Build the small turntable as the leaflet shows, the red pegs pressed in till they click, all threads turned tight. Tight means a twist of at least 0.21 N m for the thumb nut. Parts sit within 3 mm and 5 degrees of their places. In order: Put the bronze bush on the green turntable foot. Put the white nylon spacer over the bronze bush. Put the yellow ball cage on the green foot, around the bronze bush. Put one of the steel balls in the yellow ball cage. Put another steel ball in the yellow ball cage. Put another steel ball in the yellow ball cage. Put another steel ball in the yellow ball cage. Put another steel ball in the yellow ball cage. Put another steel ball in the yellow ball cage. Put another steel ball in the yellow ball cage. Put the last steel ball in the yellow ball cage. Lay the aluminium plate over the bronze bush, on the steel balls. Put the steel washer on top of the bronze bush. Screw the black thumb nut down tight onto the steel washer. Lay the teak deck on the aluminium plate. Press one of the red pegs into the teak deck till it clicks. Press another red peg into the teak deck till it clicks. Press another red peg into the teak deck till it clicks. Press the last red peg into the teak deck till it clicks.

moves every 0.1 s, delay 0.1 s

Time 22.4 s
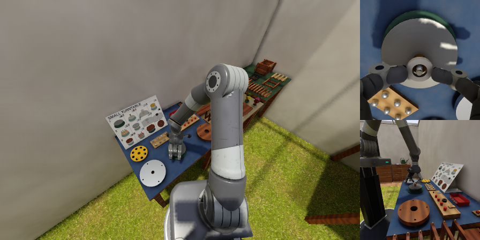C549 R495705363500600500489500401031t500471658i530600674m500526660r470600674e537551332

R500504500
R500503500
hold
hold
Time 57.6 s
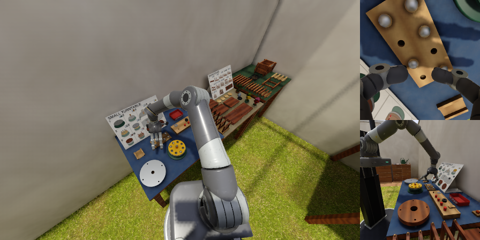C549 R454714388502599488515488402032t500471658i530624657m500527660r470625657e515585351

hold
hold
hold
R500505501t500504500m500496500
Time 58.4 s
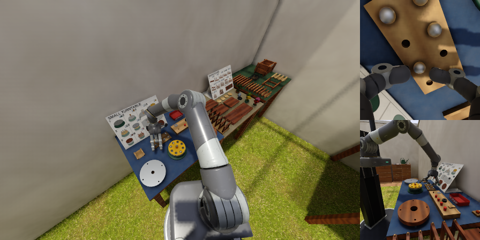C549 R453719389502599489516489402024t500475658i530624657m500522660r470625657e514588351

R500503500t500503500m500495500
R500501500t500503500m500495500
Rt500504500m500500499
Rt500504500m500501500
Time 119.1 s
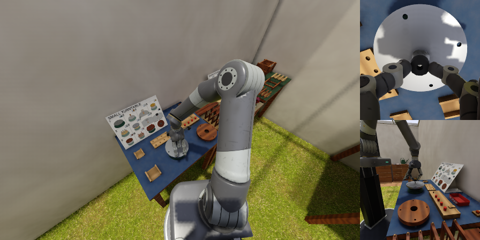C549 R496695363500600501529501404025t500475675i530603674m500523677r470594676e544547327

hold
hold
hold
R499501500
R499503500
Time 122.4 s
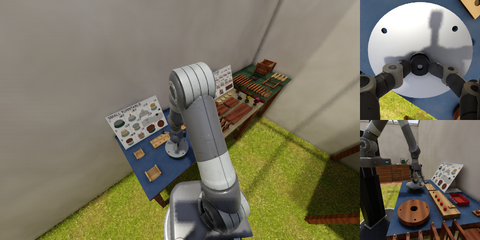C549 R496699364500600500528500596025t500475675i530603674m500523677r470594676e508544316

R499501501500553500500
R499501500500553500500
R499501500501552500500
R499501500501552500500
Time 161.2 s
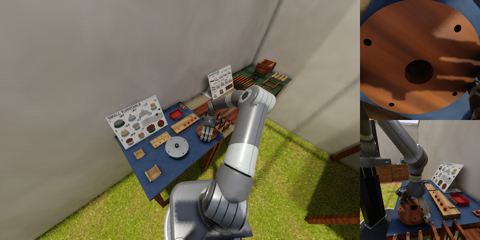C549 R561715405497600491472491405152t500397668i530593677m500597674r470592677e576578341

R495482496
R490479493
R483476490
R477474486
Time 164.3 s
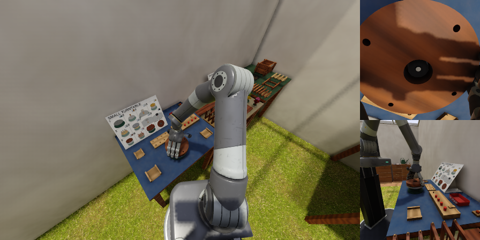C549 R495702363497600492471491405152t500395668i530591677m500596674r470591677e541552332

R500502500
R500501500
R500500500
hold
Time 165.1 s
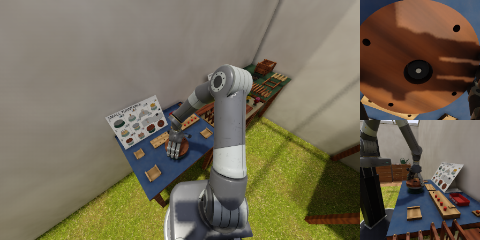C549 R495703363497600491471491405152t500395668i530592677m500596674r470591677e541553333

Rt500498499i500502500m500502499r500502500
Rt500497498i500503499m500503498r500503499
Rt500497497i500503498m500504497r500503498
Rt500490491i500510493m500510493r500514490
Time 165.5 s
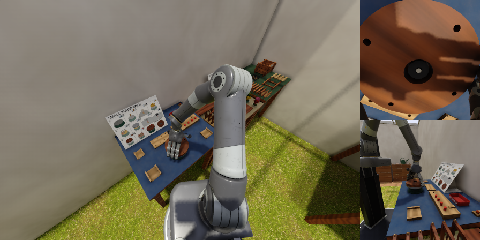C549 R495703363497600491471491405152t500392666i530595676m500599673r470594676e541553333

R501499500i500515489r500516489
R501493500t500495496r500513491
R500485500t500501502m500503498
R500478499t500504505
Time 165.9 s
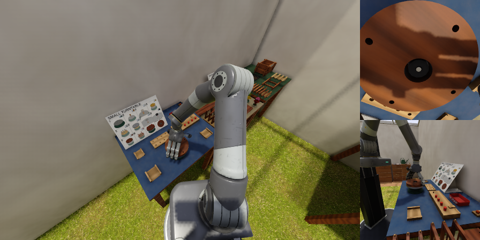C549 R495701363498600492471491405152t500384659i530608666m500608666r470609666e541552332

R500473499t500504504m500501499
R500474500
R500479500
R500489500
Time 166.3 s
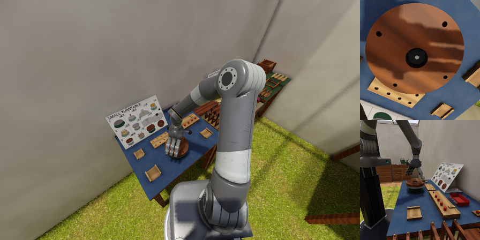C549 R495690363497600492471492405152t500388663i530610665m500609666r470610665e544546326

R500497500i500499500
hold
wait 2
Rt500503502i500503499m500498502r500502499
Rt500509506i500503500m500492506r500504498
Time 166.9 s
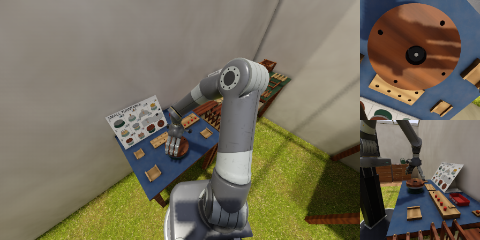C549 R495688363498600492471491405152t500388663i530609665m500609665r470610665e544545324

Rt500515510i500511495m500485510r500512494
Rt500516511i500513493m500484511r500509496
Rr500504498
Rr500504497
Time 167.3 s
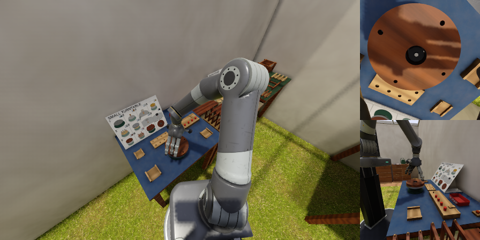C549 R495688363498600492471491405152t500400671i530620660m500597674r470621660e544545324

Rt500504502
hold
R500499501t500505500m500495500
R502495506t500512500i500501499m500487500
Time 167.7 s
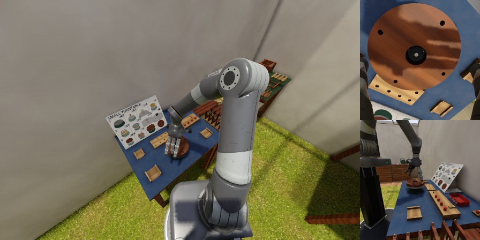C549 R495688363498600492471491405152t500408676i530624658m500590678r470625657e544545324

R504492513t500512500
R507494522500499500500t500510499m500490499
R509498529t500508499m500489499
R509501532500499500500t500507500m500489500
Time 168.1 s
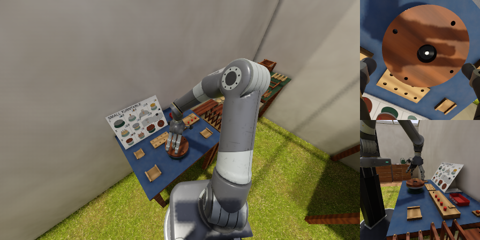C549 R497685370498600492472491405132t500421676i530623658m500576678r470625657e546545325

R509503532501498500500t500507500m500488500
R510504531501498500500t500507500m500487500
R510505532501498500500t500507500m500488500
R510506532t500508500m500488500
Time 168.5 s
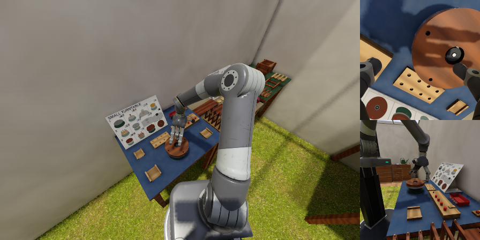C549 R502687384498600492474492404109t500429676i530623658m500561678r470625657e548551331

R509507531502499500500t500508499m500488500
R509508531502498499500t500509500m500488500
R509509531t500509500m500488500
R509510531501499500500t500510500m500488500
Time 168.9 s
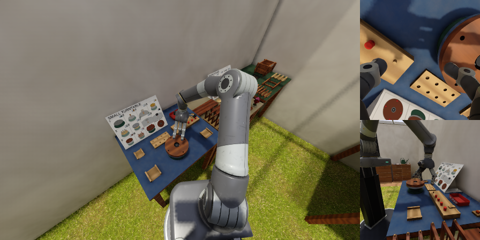C549 R506690398498600493477493403086t500437676i530623658m500547678r470625657e549559338

R510510531501498500500t500510500m500488500
R509511530501498500500t500510500m500488500
R508513529502499500500t500511500m500495500
R508516528502499500500t500512500m500495500
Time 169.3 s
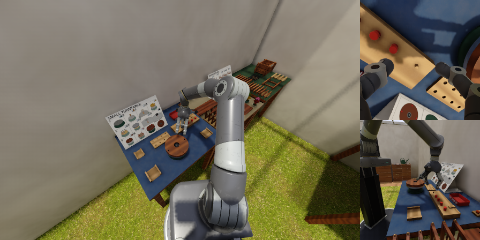C549 R510695412498600493479493402061t500448676i530623658m500533678r470625657e550568344

R508517525501498500500t500512500
R506518519t500512500
R503516512t500512500
R501509505t500506498i500500499m500489497r500498501
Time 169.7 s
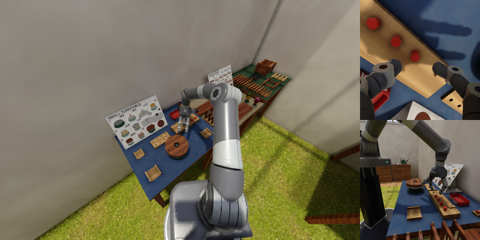C549 R513703421499600494481493402045t500461676i530623658m500530678r470625657e549579350

R501503501t500503500i500502498m500500501r500499500
Rt500506499i500501499m500494499
Rt500502500i500505496m500505501r500502498
R500501500t500503500i500504497m500497500
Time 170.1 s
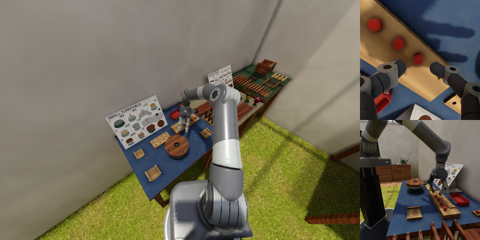C549 R513704422499600494481494402034t500468675i530621660m500525677r470623657e549581351

R499506500t500504501m500497501r500501500
R499511500
R500513500t500504500m500496500
R500511500t500505500m500495500
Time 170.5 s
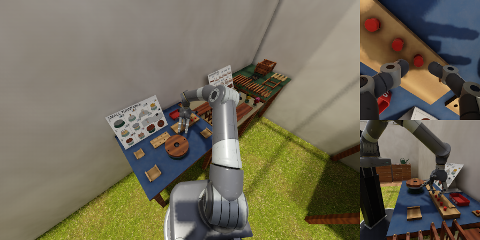C549 R513708422499600494481494402027t500472676i530624658m500522678r470625657e549584352

R500507500t500506500m500495500
R500505500m500495500
Rt500505500m500495500
Rt500505500m500495500
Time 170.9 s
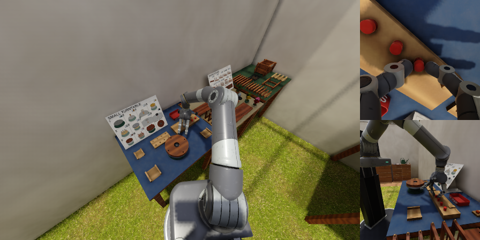C549 R513711422499600494481494402017t500477676i530623658m500517678r470625657e548585353

Rt500505500m500495500
Rt500510496i500499500m500485493r500498501
Rt500520491i500496503m500469483r500495504
Rt500528485i500493506m500458473r500493506
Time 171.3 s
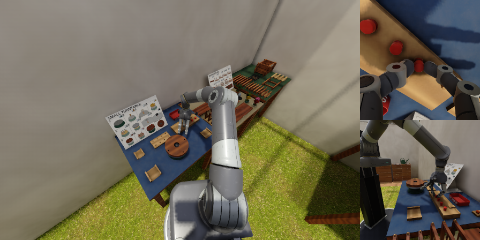C549 R513711422499600495481494402011t500480676i530621660m500514678r470623658e548585353

Rt500527486i500493505m500460475r500492506
R500499500t500528486i500494504m500459474r500492506
R500494500t500527487i500495504r500492506
R500487499i500492505r500492505
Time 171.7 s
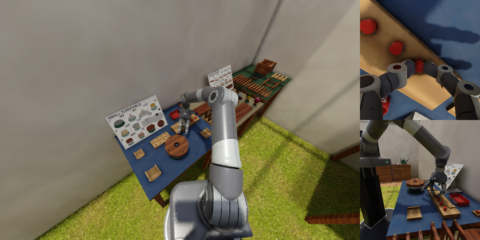C549 R513710422499600494481494402009t500481675i530611668m500514678r470614665e548585353

R500480499r500492505
R499475498i500495503r500492505
R494473491i500496502r500492505
R489473483500499500500i500496502r500492504
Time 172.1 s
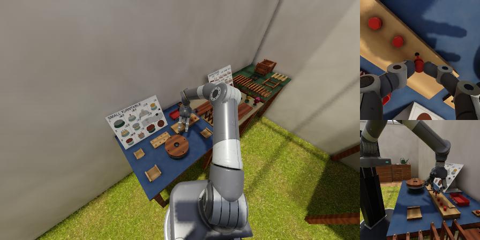C549 R512701421499600495481495402009t500481675i530605672m500514678r470605672e549580350

R483475474500498500500
R479477468500498500500i500496502r500496502
R476479464500498499500i500496502r500496502
R475482463499498500500
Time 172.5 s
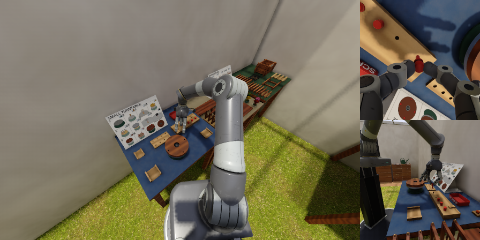C549 R504691409499600496483496402009t500481675i530600674m500514678r470597675e548567344

R475485462499498500500
R475487462499498500500i500498501r500499500
R474489462499498500500
R475493464499498500500
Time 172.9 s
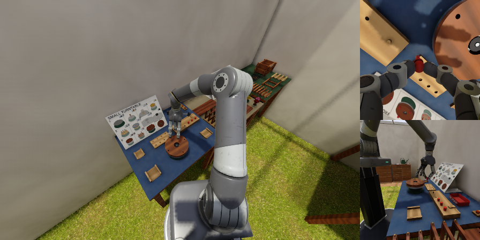C549 R493684393499600496486496401009t500481675i530597676m500514678r470594677e544556336

R479499468499498500500
R483504474499498500500
R489509483
R494512492
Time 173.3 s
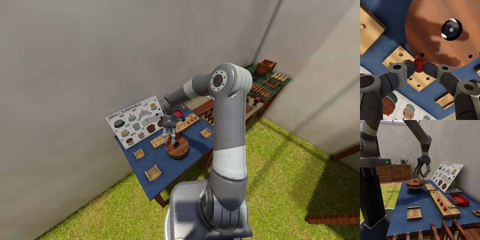C549 R484684380500600495489495401009t500481675i530597676m500514678r470594676e539551331

R499508497
hold
R500500500
hold
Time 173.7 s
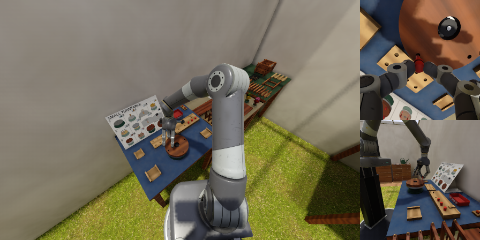C549 R484687378500600495489495401009t500481675i530597676m500514678r470594676e538552332

hold
hold
R500500500499500500500
R500500501498500500500
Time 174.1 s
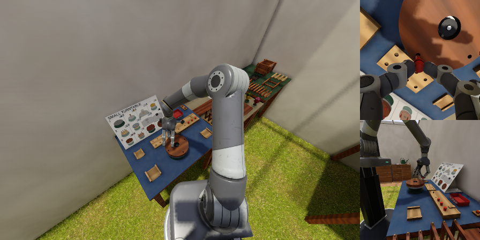C549 R483687378499600494489494401009t500481675i530597676m500514678r470594676e538552332

R500502501498500500500
R500505500
R500506499
R500505500
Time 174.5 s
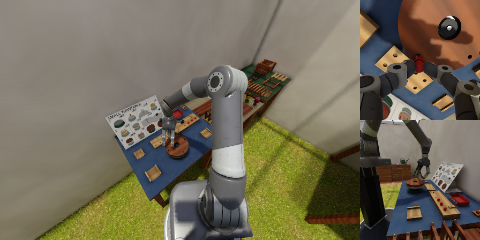C549 R483689379500600492489492401009t500481675i530597676m500514678r470594676e538554334

R500503500
hold
hold
R500503500
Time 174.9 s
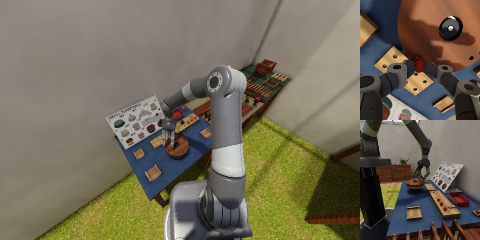C549 R483690379500600492489492401009t500481675i530597676m500514678r470594676e538554335

R500506500
R500508500
R500509500
R500511500
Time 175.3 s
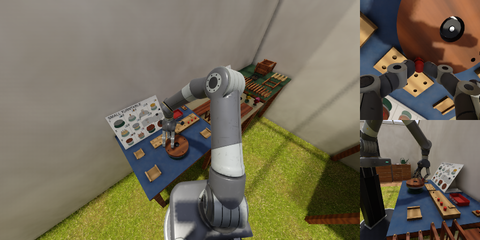C549 R483692379500600492489492401009t500481675i530597676m500514677r470594676e538555336

R500511500
R501511500
R501512500
R501509500
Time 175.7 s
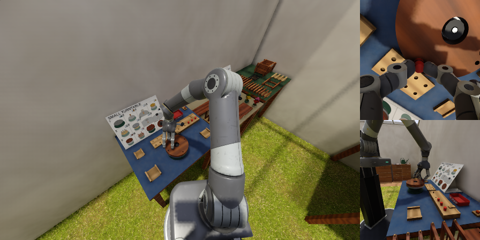C549 R483695379500600492489492401009t500481675i530597676m500514677r470594676e537557337

R500507500
hold
hold
R501503500
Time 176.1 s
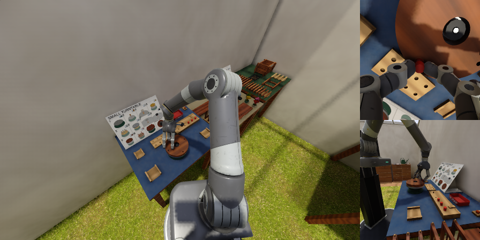C549 R483696379499600493489493401009t500482675i530597676m500514677r470594676e537558338

R501499500
R500497500
R500496500
hold
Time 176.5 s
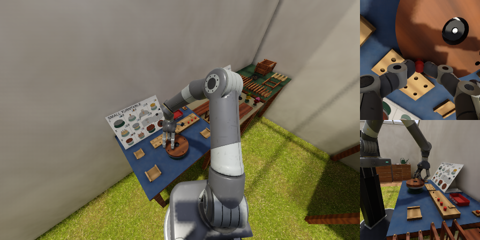C549 R483695378500600492489492401009t500481675i530597676m500514677r470594676e537557337

hold
hold
R500500500t500521491i500499500m500467483
R500501500t500507498m500488496
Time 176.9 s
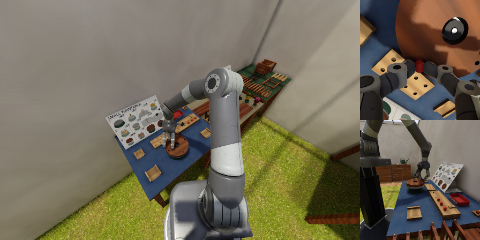C549 R484695378500600492489492401009t500481675i530597676m500514677r470594676e537557337

Rt500499500i500501500m500501500
R500499500t500498500i500501500m500502500
R500492500t500497499m500503499
R501483502t500496499m500503499
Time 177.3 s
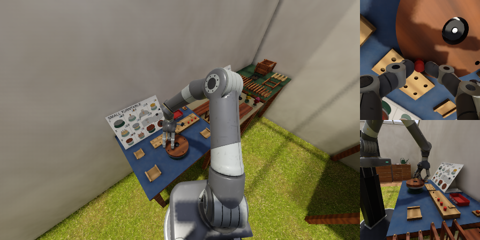C549 R483694378500600492489492401015t500479676i530597676m500517678r470594676e537557337

R507482509t500489500i500513492m500512500r500514492
R514488518t500491501i500520487r500520489
R522495529500501500500i500520487r500520488
R528500537500502500500i500515489r500517488
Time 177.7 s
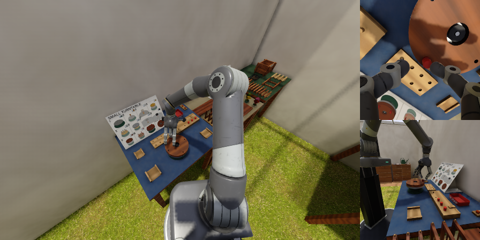C549 R488688384499600493489493401033t500471676i530611667m500527678r470609668e540555335

R531503541501502500500i500510493r500512491
R532506542501502500500t500499500i500506495
R532509542501502500500i500504497r500504497
R532511542501502500500
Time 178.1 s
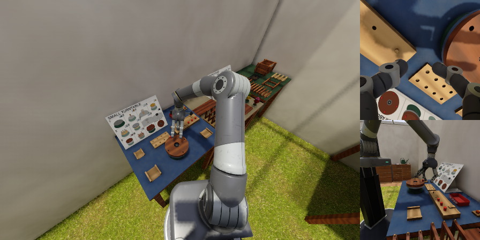C549 R501690402499600493486493401037t500469676i530623658m500529678r470624658e546561340

R532513541501503500500
R531516540502503500500
R528518537
R524520533502502499500
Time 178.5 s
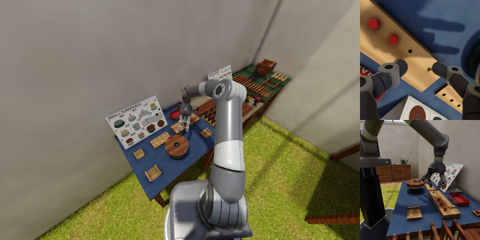C549 R515696420499600494482494402037t500469676i530625657m500529678r470625657e550573347

R516520523
R509518513
R504511505501500500500
hold
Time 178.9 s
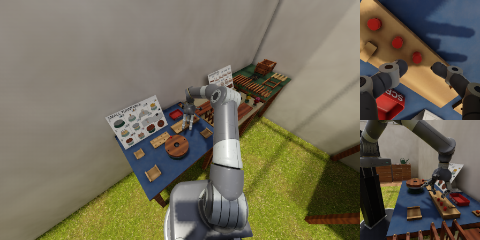C549 R522704429499600494480494402037t500469676i530625657m500529678r470625657e551585352

hold
hold
R500506500t500504500m500496500
R501512500t500505500m500495500
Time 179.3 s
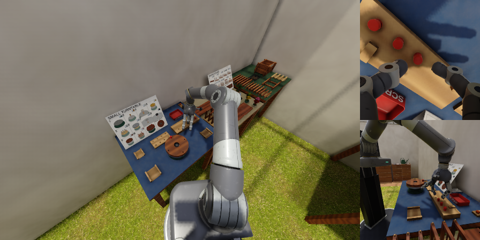C549 R522704429499600495481495402037t500469676i530625657m500529678r470625657e551585352

R501514500t500505500
R500511500t500505500m500495500
R500507500t500505500m500495500
R500505500t500505500m500495500
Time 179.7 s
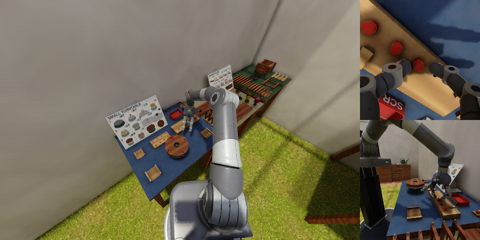C549 R522710429499600495481495402024t500475676i530625657m500523678r470625657e551589354

Rt500505500m500495500
Rt500505500m500495500
Rt500505500m500495500
Rt500505500m500495500
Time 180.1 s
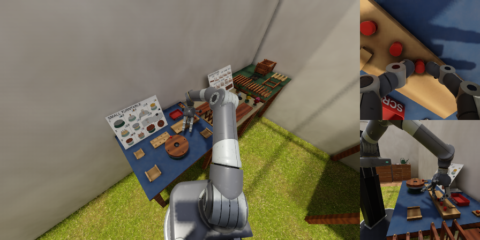C549 R522711429499600495481495402015t500480676i530625657m500518678r470625657e551589354

Rt500505498m500491497
Rt500515493i500496503m500475488r500496503
Rt500525487i500493506m500462477r500493506
R500499500t500527486i500492506m500459475r500492506
R500494500t500527486i500492506r500492506
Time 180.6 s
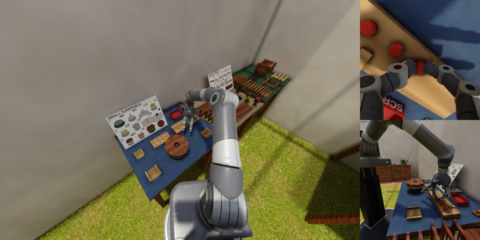C549 R522711429499600495481495402010t500482675i530620661m500516677r470620661e551589354

R500487500i500492506m500459476r500492506
R500479499i500492505r500492505
R498474497i500492505r500492505
R494473489i500492505r500492505
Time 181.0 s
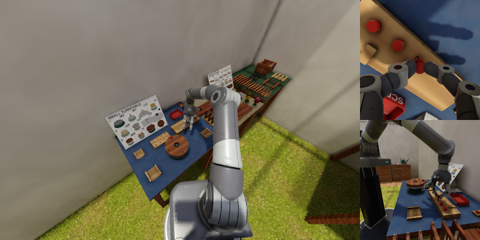C549 R522704429499600495481495402009t500483675i530610668m500516677r470610668e551585353

R488475479i500492505r500492505
R484476470499499500500i500492505r500492505
R481477463499498500500
R479480460
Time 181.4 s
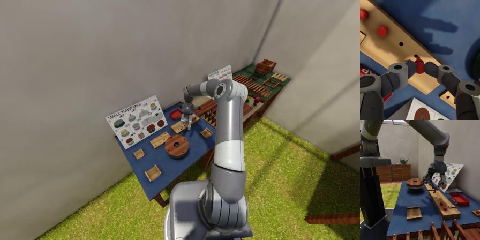C549 R516693419499600495482495402009t500483675i530600674m500516677r470600674e551573347

R478483459500499500500
R478485458499498500500
R477486458
R477487458499499500500
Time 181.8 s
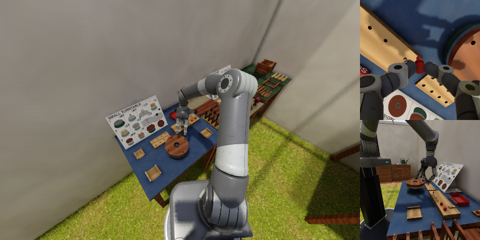C549 R506685400499600496484496401009t500483675i530599675m500516677r470599675e549559337

R477489457499499500500
R477491456499498500500
R477492457
R476494457499498500500
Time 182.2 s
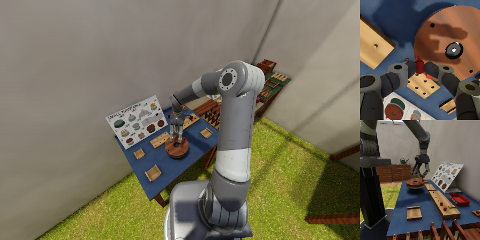C549 R496681381500600496486496401009t500483675i530599675m500516677r470599675e545548328

R477496456
R477499457499499501500
R478503459499499501500
R482508465499498500500
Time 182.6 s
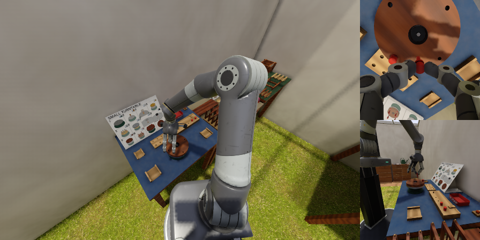C549 R486680362499600495488495401009t500483675i530599675m500516677r470599675e540541320

R485513473
R491515484
R496515493
R499509498
